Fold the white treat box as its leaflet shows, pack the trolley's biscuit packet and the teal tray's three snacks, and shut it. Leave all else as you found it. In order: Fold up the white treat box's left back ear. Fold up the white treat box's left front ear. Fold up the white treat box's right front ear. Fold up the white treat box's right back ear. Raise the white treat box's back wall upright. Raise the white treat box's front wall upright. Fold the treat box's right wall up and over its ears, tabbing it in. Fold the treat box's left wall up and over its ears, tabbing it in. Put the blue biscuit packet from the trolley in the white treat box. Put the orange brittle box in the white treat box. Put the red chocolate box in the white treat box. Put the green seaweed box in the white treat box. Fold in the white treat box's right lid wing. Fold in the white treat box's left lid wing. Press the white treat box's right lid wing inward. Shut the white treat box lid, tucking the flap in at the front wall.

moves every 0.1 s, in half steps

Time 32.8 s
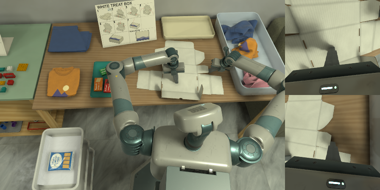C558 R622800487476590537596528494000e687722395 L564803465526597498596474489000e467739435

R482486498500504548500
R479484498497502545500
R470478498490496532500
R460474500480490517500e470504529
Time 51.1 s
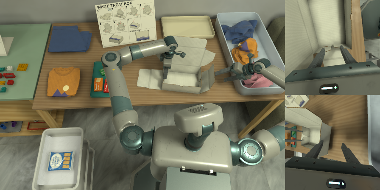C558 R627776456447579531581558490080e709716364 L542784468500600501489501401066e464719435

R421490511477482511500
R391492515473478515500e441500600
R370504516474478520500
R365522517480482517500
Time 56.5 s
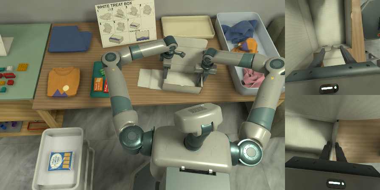C558 R601797460500600501599500488024e663700410 L542784469500600500489500401066e464719435

R494412500
R486402500e492448489
R477414500
R469452503
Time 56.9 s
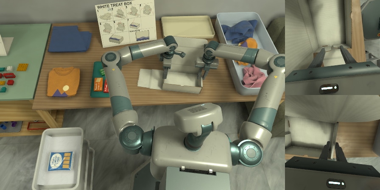C558 R599783460500600501599500488024e662693408 L542784469500600501489500401066e464719435

R467492504
R476524504
R487536501
R496526501
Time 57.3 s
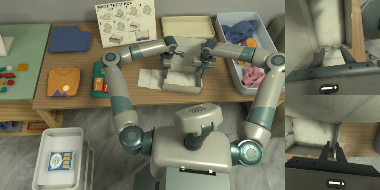C558 R596783460501600501599499488025e659692409 L542784469500600501489501401066e464719435

R497520500
hold
R497518500
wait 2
L497500497497500500460
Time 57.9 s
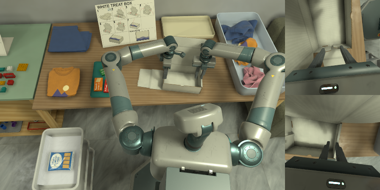C558 R596783460502600500599498488025e658693410 L542784469500600501489501401066e464719435

L493482496497496500460
L477478494500482500460e483484494
L459476493503468500470e462480487
L445488490501456501500
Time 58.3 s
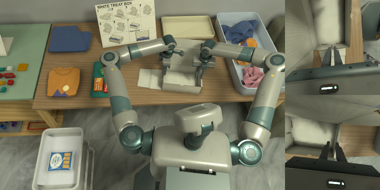C558 R596783460502600500599498488025e658692410 L539782468500600500496500400000e461718434

L436500490501452501500
L436504490501450501500
L434506489501448501500
L436508490501448501500
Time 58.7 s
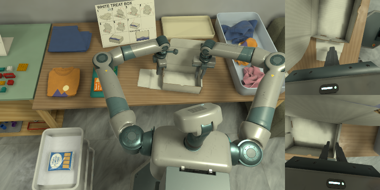C558 R596783460502600500599498488025e658692410 L529782466499600501523501403000e453717431

L435510491501448501500
L438514497501448501500
L439518501500448500500
L442524507499448501500e466506483
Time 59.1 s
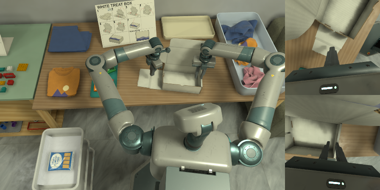C558 R595783460502600500599498488025e658692410 L519784466498600502549502413000e444718427

L443530511499448501500e470508484
L445532515501448501500e470514484
L446534516501448501500e470520484
L446534516501448501500e476520487
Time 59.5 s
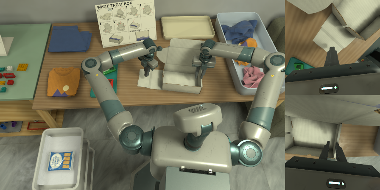C558 R595783460502600500599498488025e658692410 L510789468497600501572503430000e439720424

L446534516501448501500e475518486
L448534518501448501500e479516487
L446534516501448501500
L446534516503448503500
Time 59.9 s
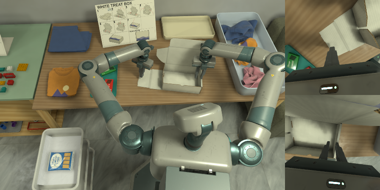C558 R595783460502600500599498487025e658692410 L502794470496600500588503453000e435723422

L449532516503450503500
L456528515501458501500
L466522511501466501500
L479514507
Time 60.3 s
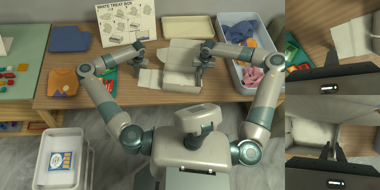C558 R595783460502600500599498487025e658692410 L495799473495600500597505476000e432725420

hold
L497502500500496500500
hold
hold
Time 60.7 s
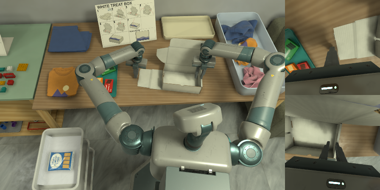C558 R595783460502600500599498487025e658692410 L493800473495600500598505481000e431726419

L501506499500500497500
L504514499500500494500
L507520496500500492500
L509522497500500492500
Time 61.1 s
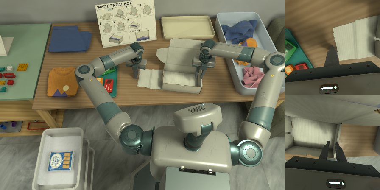C558 R595783460502600500599498487025e658692410 L494802473498600500598502481000e431727419

L511516497
L514510497
L516504499
L517502497
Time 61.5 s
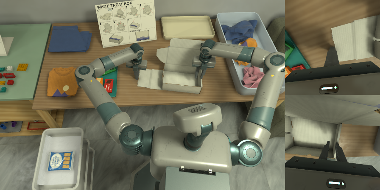C558 R595783460502600500599498487025e658692410 L496804473500600500598500481000e430728419

hold
hold
L507500499507500499500
L507496499514500497500
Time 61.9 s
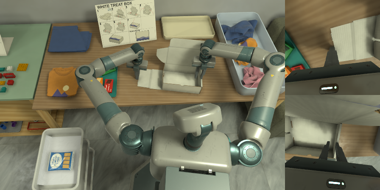C558 R595783460503600500599498487025e658692410 L496804473499600502598501481000e431728419

L507492499527500493500
L507488499534500489500
L507484499537498481500e438502449
L509480497534496472500
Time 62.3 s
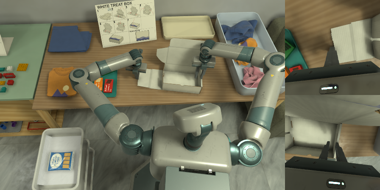C558 R595783460502600500599498488025e658692410 L496802473505598519598499482000e424729414

L511476497526494463500
L513470496516492459500
L518456496506490455500
L523442495499490453500
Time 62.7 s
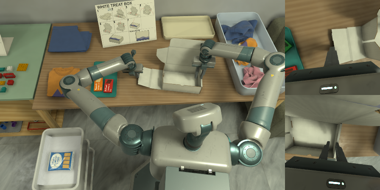C558 R595783460502600500599498488025e658692410 L498797473524593529597479486000e414730404

L534430495498492452500
L541422493495496452500
L554418492492500452500
L561418491491502453500
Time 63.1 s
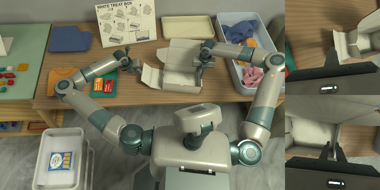C558 R595783460502600500599498488025e658692410 L504786472546585527589455490000e409730398

L562426492489504463500
L557438492487506476500
L541458493490506487500
L524478496
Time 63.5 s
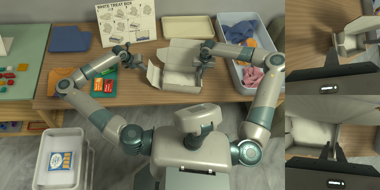C558 R595783460502600500599498488025e658692410 L511777470557580520582443491000e410730399

L511490497497502497500
hold
hold
hold
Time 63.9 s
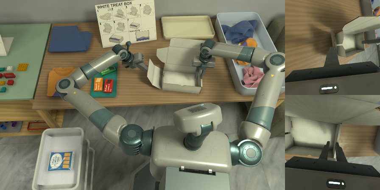C558 R595783461502600500599498488025e658692410 L512776470558579519581443490000e411730400

L503500500500500500540
L503500500500500500540e503496503
L503500500500500500540e500494503
Re504512501 L503500500500500500540
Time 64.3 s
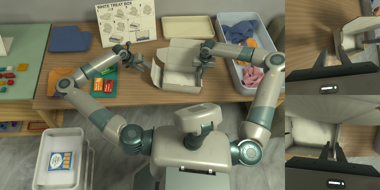C558 R595783461502600500599498488025e658692410 L512776470558579519581443490061e411729400

L501500499500500500534
hold
L503500500
L514498497494504500500
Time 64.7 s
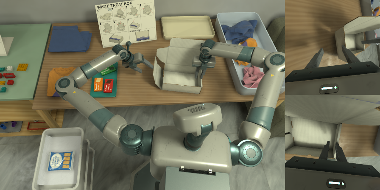C558 R595783461502600500599498488025e658692410 L512776470558579519581442490080e410728400

L533494496487510498500
L567490494479516496500
L599490490472522491500
L623500486469522488500
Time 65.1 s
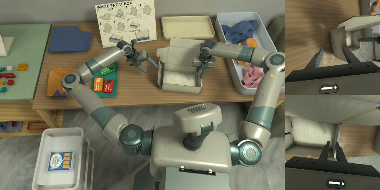C558 R595783461502600500599498487025e658692410 L522775469562579505579439490080e417728407

L633514484473520487500
L629538483482514490500
L615556486490508498500
L582556489498502513500
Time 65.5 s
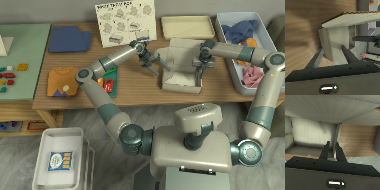C558 R595783461502600500599498487025e658692410 L541781467565576492575435491080e430734418

L550546493503500528500
L524536496505500540500e560454542
L509530497507500547500e567448543
L501528499507500550500e569444542
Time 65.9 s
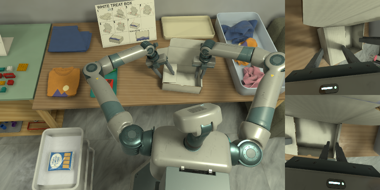C558 R595783461502600500599498487025e658692410 L546787466549587494587451490080e440730425

L497526500507500550500
L493526501507500550500
L486528503507500550500
L479532504507500550500
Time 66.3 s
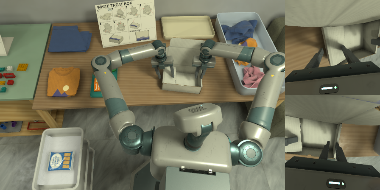C558 R595783461502600500599498487025e658692410 L545791466524597497596476488080e451722430

L473534504507500547500
L472534505505500540500
L474528505504500533500
L483520503
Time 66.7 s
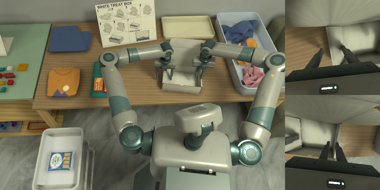C558 R595783461502600500599498487025e658692410 L541796467504600500599496488080e460719433

L490512501501500513500
hold
hold
hold
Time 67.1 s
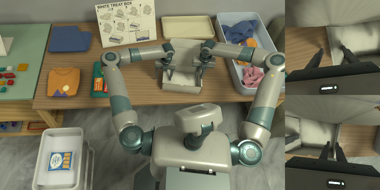C558 R595783461502600500599498487025e658692410 L540797467500600500599500488080e462718434

L499500499500500500460
L499500499500500500460
L499500499500500500460
L497498500501500501460
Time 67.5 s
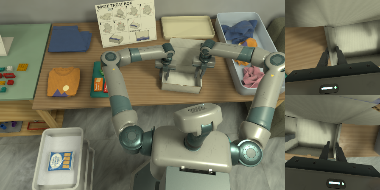C558 R595783461501600500599499488023e658692410 L540797467501600500599499488024e462718434

hold
hold
hold
L500498500
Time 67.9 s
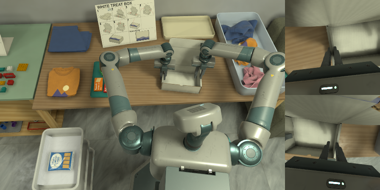C558 R595783461501600500599499488024e658692410 L539796467501600500599499488009e461718434

L500492500500500503500
L500494500
L496498501
hold
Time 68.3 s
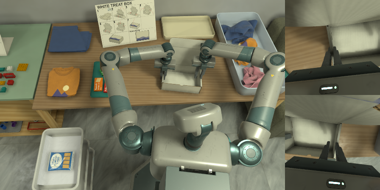C558 R595783461501600500599499488024e658692410 L539796467500600500599500488009e462718434

hold
L497500500
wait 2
L496510501
L494522500e501510501
L492534500e497516500
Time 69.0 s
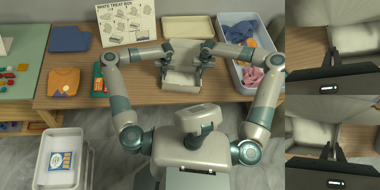C558 R595783461501600501599499488024e658692410 L539796467500600500599500488009e461718434

L490544501e497518500
L490552501e497526500
L490558501
L490548501
